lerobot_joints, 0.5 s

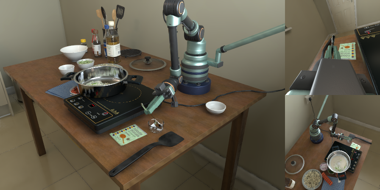R joints -17 52 140 -91 26, 428 128 88, 94 28 -20, 17 -89 -43, 7. Camera 948 721 556, -57 -69 -45, -76 65 -3
{"j1.pos": -16.6, "j2.pos": 52.5, "j3.pos": 139.8, "j4.pos": -91.0, "j5.pos": 26.0, "grip.pos": 8}

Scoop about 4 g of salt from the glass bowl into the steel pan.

{"j1.pos": -19.1, "j2.pos": 41.2, "j3.pos": 143.3, "j4.pos": -74.6, "j5.pos": 4.3, "grip.pos": 0}
